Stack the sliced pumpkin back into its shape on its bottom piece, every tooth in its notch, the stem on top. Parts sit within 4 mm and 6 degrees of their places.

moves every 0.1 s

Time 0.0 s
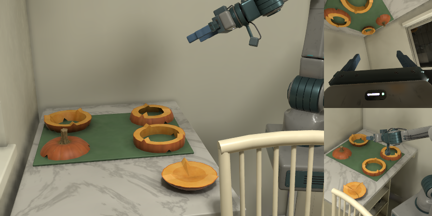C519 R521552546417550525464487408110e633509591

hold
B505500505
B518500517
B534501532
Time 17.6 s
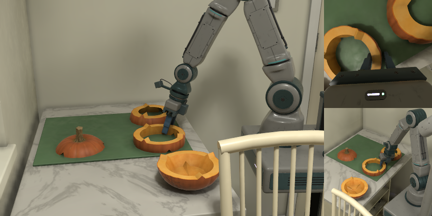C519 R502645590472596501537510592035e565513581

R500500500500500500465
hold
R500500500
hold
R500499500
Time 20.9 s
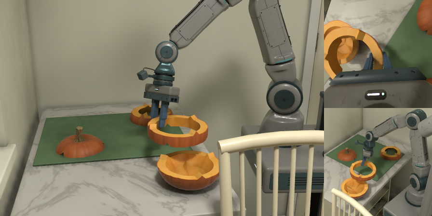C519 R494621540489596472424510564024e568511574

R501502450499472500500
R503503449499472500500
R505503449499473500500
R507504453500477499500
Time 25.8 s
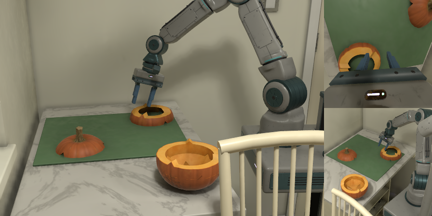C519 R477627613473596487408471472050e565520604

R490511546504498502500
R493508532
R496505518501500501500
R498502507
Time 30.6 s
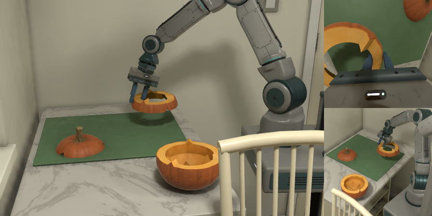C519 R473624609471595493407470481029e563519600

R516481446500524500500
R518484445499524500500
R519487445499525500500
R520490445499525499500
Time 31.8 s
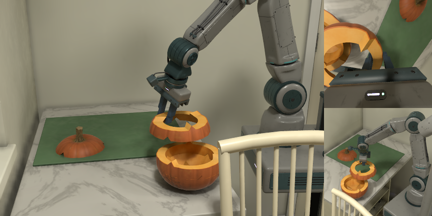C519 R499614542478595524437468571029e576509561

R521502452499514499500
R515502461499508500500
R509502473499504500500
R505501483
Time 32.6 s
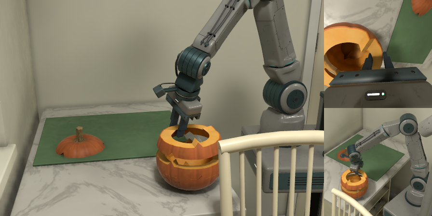C519 R508616520483594528452467581029e571511555

R500502500498500500500
R500506500
R500510499498500500500
R500512499498500500500
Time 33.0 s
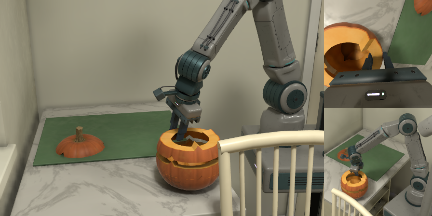C519 R508619520482595526452469582029e570511554

R500511500
R500509500499500500500
R500506499
R500504500500500500516
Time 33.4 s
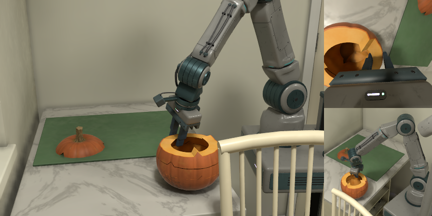C519 R508623520482595526452469582029e568512553

R500502501
hold
hold
hold
hold
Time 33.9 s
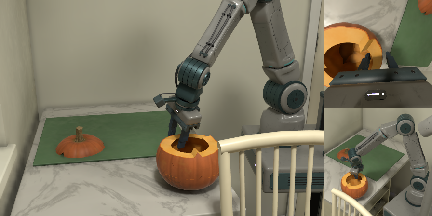C519 R508623520482595526452469582045e568513553

R501496499
R502491498
R504484496
R502477495499501501500
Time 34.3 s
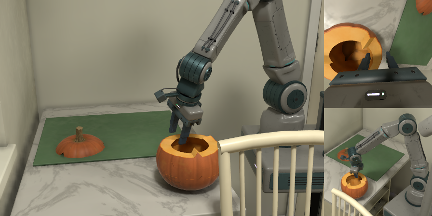C519 R508620519482595526452469582045e570512554

R491475500498505503500
R477477507497510505500
R460483515496515507500
R448489522495519508500
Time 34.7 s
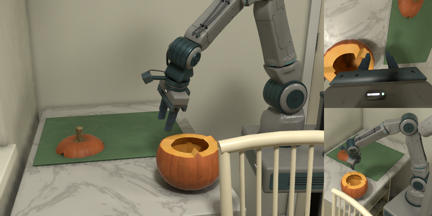C519 R496610522478594524470470590045e571511556

R442495527494522508500
R441499528494523507500
R442502529495523507500
R442505529495522507500
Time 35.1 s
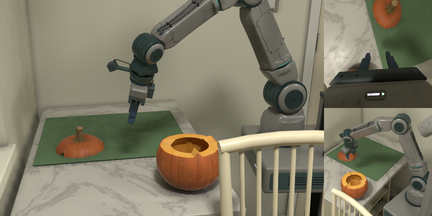C519 R471610535477594525505476597045e559516556

R442507529495522507500
R443510529496522506500
R443513529496523506500
R445516528496522506500e458533504
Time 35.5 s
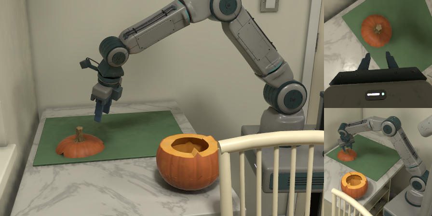C519 R446614547477594526539484591045e542527556

R451518526496519506500
R459519522497515505500
R472515515499509504500
R483511508499504503500
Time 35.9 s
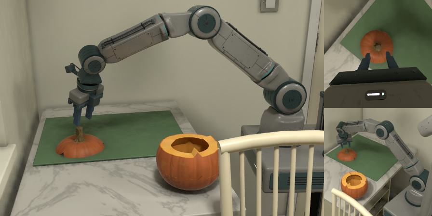C519 R431622555477593528556489582045e528540557

R493505504
R497501501500501501500
hold
hold
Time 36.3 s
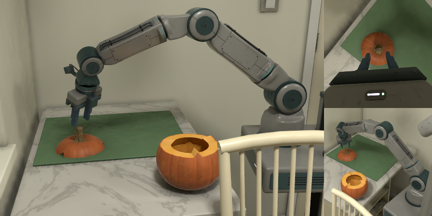C519 R430622556476593528558490581045e527541557

hold
hold
R500506501499499501500
R498513504497499502503
R497520507495500503500
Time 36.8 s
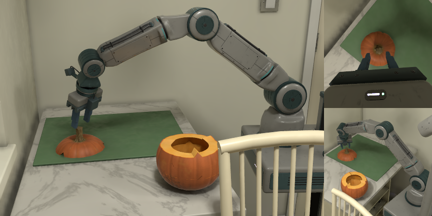C519 R430624556475593527557492582045e526541558

R496525508495500503500
R495523507497500502500
R495518505
R496511503
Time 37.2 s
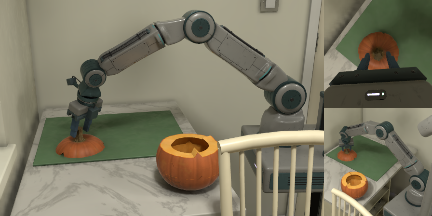C519 R428634559472594521557498582048e524544561

R498507502
hold
hold
R500499500500500500460
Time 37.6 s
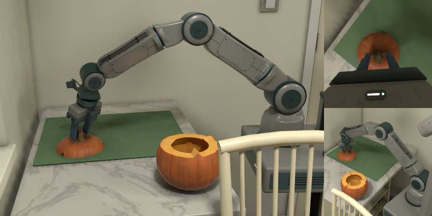C519 R427636560472594522557498582048e523545561

R500500500500500500460
R500500500500500500460
R500501500500500500490
R500500500500500499490
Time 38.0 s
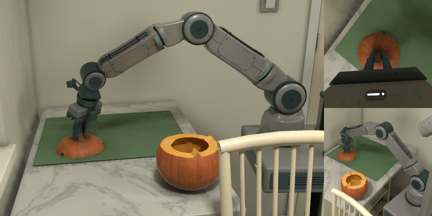C519 R427636560471594521557499582022e523545561

R500496500501500499490
R501490500
R501479500
R500470501
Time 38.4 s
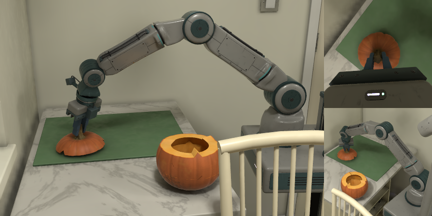C519 R427632560472594521557498582022e524544561

R500472500
R500480500
R501491500
hold
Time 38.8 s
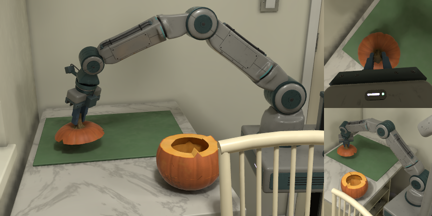C519 R427624560472594521557498582022e526541561

hold
R500498500
R501498499
R505496496
R511492493500498500500
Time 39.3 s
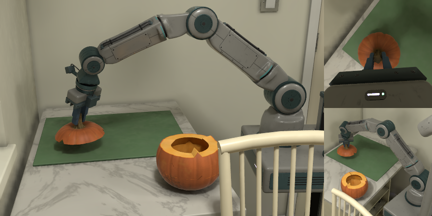C519 R427624559472594521557498582022e527540561

R521486487500492501500
R529483482499486501500
R531482481499479500500
R529483482500475500500
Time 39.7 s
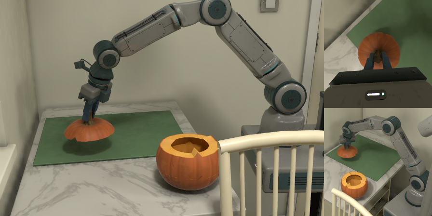C519 R438617552468594514540500592022e537529563

R528484483500473500500
R527484483499472500500
R526485484499472500500
R526487484500473501500
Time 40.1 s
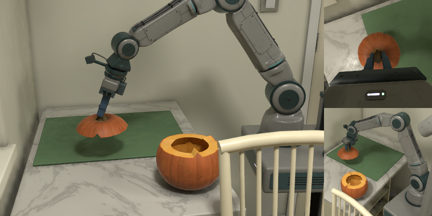C519 R449612546465594501504501600022e549521569

R527487483500473501500e520489518
R527486483500472500500
R527487485500472500500
R527488483499473500500
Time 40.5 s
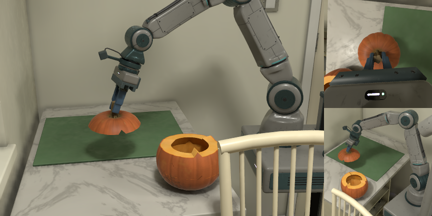C519 R460606539467593486464501593022e557516576

R527488483500473500500
R527488484500472500500
R528488483500472500500
R528489483500473500500
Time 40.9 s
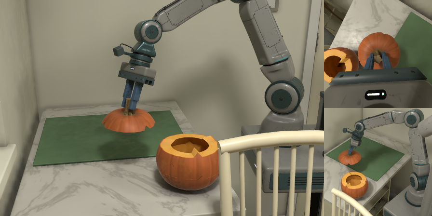C519 R474601530476593472425501567022e563514580

R527490483500473500500
R527491483500472500500
R528492483500472500500
R529492483500473499500
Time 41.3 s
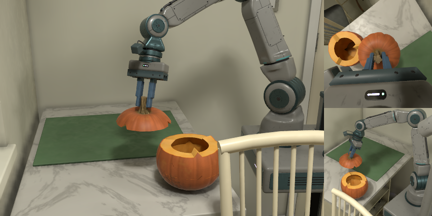C519 R485597523489593465405501531022e565513583

R529493483500473499500e498503509
R528494483500472500500e495504509
R528496484499472500500e494503506
R528497483500473500500e493503504
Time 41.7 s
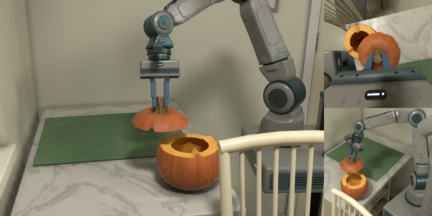C519 R498595516505593463401501490022e564514586

R530499482500473500500e491505503
R531502481500474500500e491505501
R531506481500479500500e493503498
R529510482500484500500e495501496
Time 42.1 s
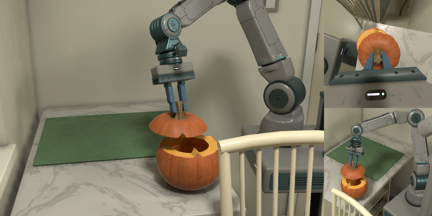C519 R509596508516593467410501457022e561516586

R522510487500491500500
R513507492
R506503497
R502500499499500499500
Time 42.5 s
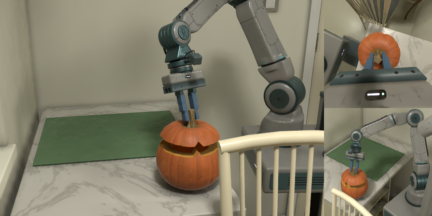C519 R518600503520593470415501447022e560516584

hold
hold
hold
hold
R499502501
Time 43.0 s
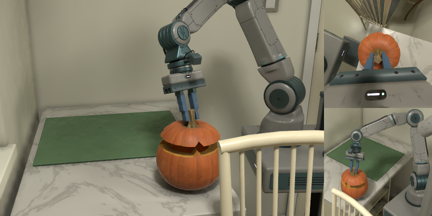C519 R518600503521593469415501447022e560516585

R499506501501500500500
R500510501
R500512500
R500511501
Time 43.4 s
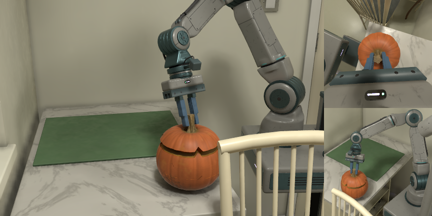C519 R517604503521593470415502447022e558517584

R499509501
R500505500
R500504500500500500516
R500502500
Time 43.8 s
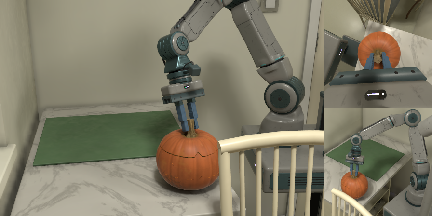C519 R517607503521593470415502447030e556518584

hold
hold
hold
hold
R500496501
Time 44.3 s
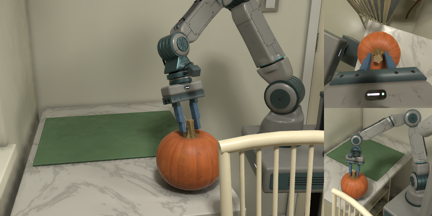C519 R517608503521593470415502447038e556518584

R499491501500500500514
R498481503
R500472503501500501521
R509463498501501504500
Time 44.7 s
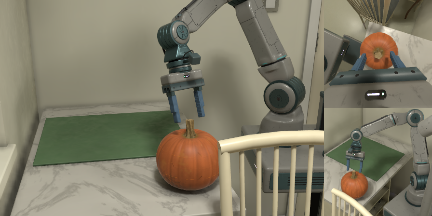C519 R517598504519593470415501447070e560516584

R519461490501502508500
R527469484501503509500e553480482
R531479481501503509500e540488492
R531485481501503509500e523496507
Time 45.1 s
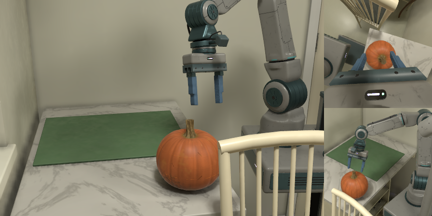C519 R528585498505596471413489451070e580508579

R532488482501503508500e513500513
R530490483500502507500e509500509
R522494487
R513498493500500501500
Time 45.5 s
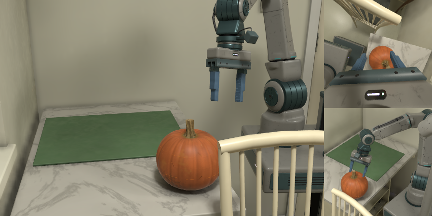C519 R539582491496596471413482453070e585508583

R505500497
hold
hold
hold
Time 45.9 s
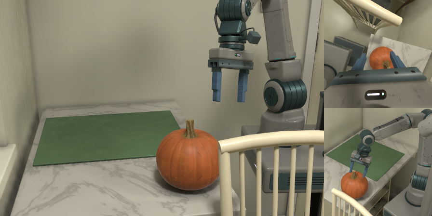C519 R540582491496596471413482453070e585508583

hold
hold
hold
hold
